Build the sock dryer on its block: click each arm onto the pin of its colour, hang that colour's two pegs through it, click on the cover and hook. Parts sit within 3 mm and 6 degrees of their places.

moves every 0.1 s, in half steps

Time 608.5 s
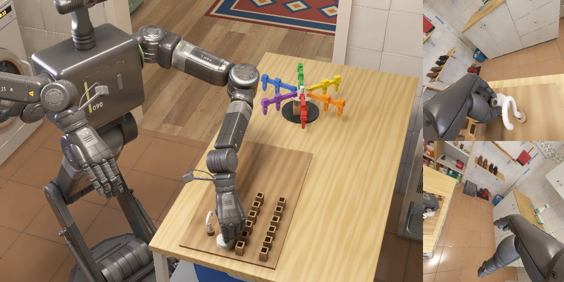C539 R426740520500600500568500427096t515488623i521606624m504606625r487607622l472604602e331684551 L498824547500600500481500598010t515472624i515438626m506456574r490460566l479461559e514757646

L504460512t502477492i504521491
L514452534500498500500i503520492m500500497r500500497e519468531
L526454561i503521491m500500497r500500497l501499498e528466558
L542464592500496500500m500500497l501499498e533472588
L551470613500496500500m500500497r500500497l501499498e533478612
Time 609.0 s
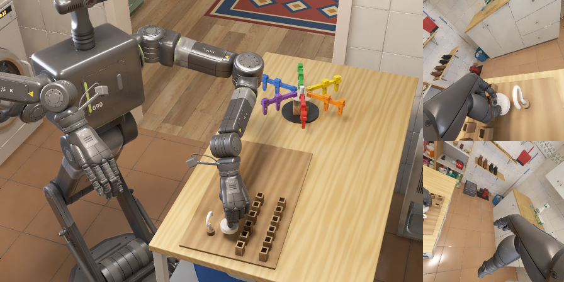C539 R426740520500600500568500427096t515488623i521606624m504606625r487607622l472604602e331684551 L501816554500600500480500598007t515470624i517440625m507456569r490460561l479460556e519751656

L556476631500494500500m500500497l500500498e527480629
L557478635500494502500t503478492m500500497r500499497l500500498e518476635
L559474638500494502500
L559476636500494500500t504478492m500500497r500499498l500499498
L559478636502494500500
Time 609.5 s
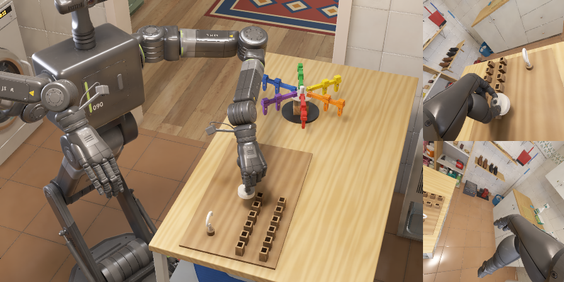C539 R426740520500600500568500427096t515488623i521606624m504606625r487607622l472604602e331684551 L516810588500600499475501597007t514470624i518440625m507456565r490459558l479459552e523746688

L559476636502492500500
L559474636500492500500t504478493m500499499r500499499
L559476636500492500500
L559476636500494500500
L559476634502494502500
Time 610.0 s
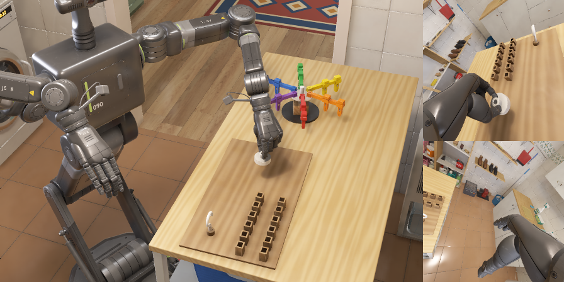C539 R426739521500600500568500427096t515488623i521606624m504606625r487607622l472604602e331684551 L530804619500600499469501595007t515470624i518440625m507455563r490458556l478459551e513743719

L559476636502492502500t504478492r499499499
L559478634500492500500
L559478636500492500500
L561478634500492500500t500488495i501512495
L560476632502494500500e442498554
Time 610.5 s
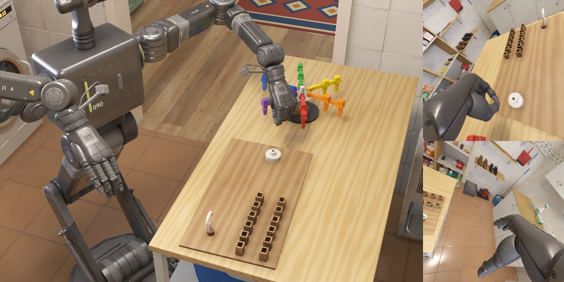C539 R426739521500600500568500427096t515488623i521606624m504606625r487607622l472604602e331684551 L545799652500600499463501593000t517460621i519450622m507455563r490457556l478459551e497740740

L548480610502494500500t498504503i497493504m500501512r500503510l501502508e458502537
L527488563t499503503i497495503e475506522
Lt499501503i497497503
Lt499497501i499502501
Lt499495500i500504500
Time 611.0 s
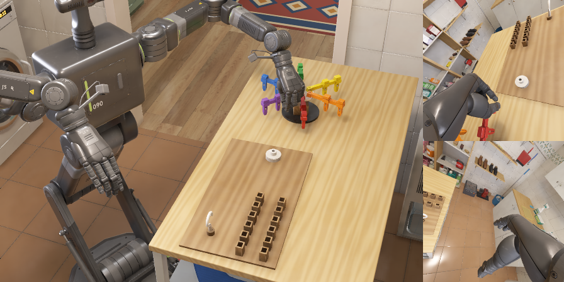C539 R426739521500600500568500427096t515488623i521606624m504606625r487607622l472604602e331684551 L551797666500600499461501592000t515462625i516446626m507456574r490460566l479461559e491740745

Lt500495499i501506498
Lt501487496i502514495m500500498r500499498l500500499
L500492498t502486495i503515494m500500497r500500498l500500498
L497476496t501496497i501504498m500500498r500500499l500500499
L494470487500502500500t501512500i499487501m500500501r500500501l500500501
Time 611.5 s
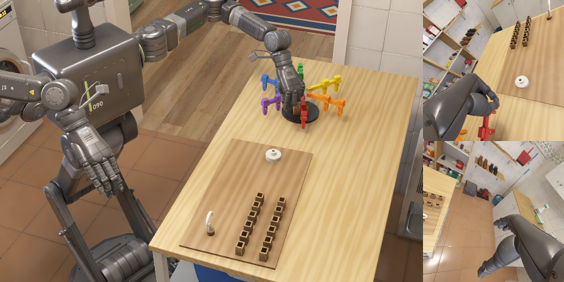C539 R426739521500600500568500427096t515488623i521606624m504606625r487607622l472604602e331684551 L551796666500600500461500592000t515459624i518449625m507456572r490460564l478461558e491740745

L484490464500512500500t500520500i498479500r500500502
L472524442500524500500i498480500
L465554423500538500500
L464572419502544500500t500503500i499496500
L465576423502544500500
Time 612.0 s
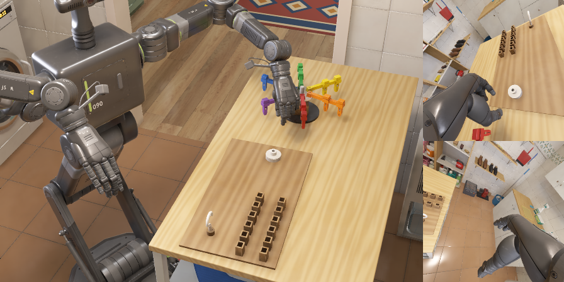C539 R426739521500600500568500427096t515488623i521606624m504606625r487607622l472604602e331684551 L546800655500600500477500597021t515478624i515428625m507456574r490460566l478461559e498741739

L471570434500538500500
L475560447500532498500
L481554461500524498500
L488544476
L492534489500506500500
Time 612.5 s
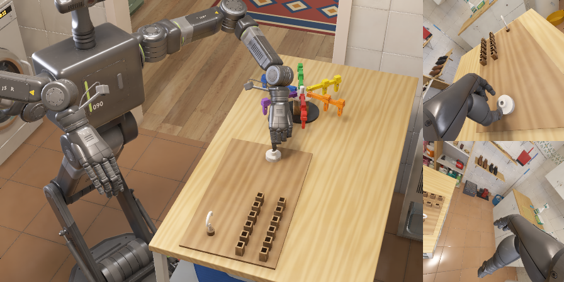C539 R426739521500600500568500427096t515488623i521606624m504606625r487607622l472604602e331684551 L540816642500600501505499600022t515478624i515427626m507456574r490460566l478461559e507742728

L497518496
hold
L500498500
hold
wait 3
L497498496
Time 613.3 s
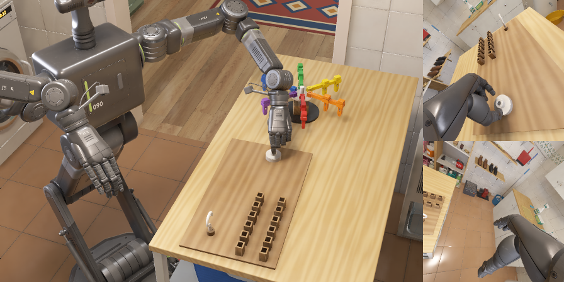C539 R426739521500600500568500427096t515488623i521606624m504606625r487607622l472604602e331684551 L540819642500600500506500600022t515478624i515427626m507456574r490460566l478461559e508743728

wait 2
L500498498
hold
L500498498t500498500i500502500
L500508500t500494500i500506500
L500522502498498500500
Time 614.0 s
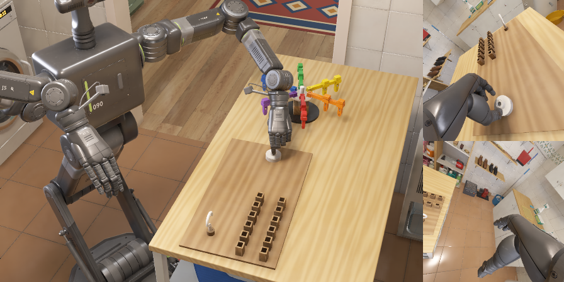C539 R426739521500600500568500427096t515488623i521606624m504606625r487607622l472604602e331684551 L540819641500600500506500600020t515477624i515428626m507456574r490460566l478461559e508743727

L500528502i500506500
L500522500t500496500i500506500
L500510498i500506500
Lt500496500i501506500
Lt500499500i500503499
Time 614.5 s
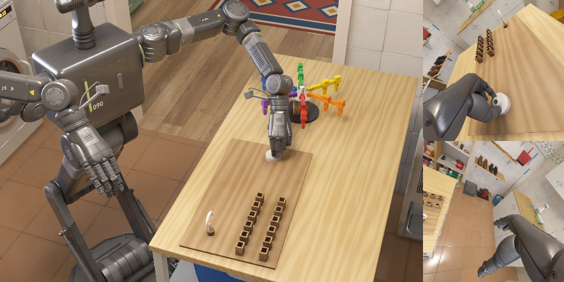C539 R426739521500600500568500427096t515488623i521606624m504606625r487607622l472604602e331684551 L540824641500600499505501600010t515471624i515437626m507456574r490460566l478461559e509744726

Lt501491497i502511496m500500499r500500499l501500499
Lt502482494i503518493m500500497r500500497l501500497
L498498500t502477492i504521492
L498484500m500500497r500500497
L500464502i503521492m500500497r500500497l501500498
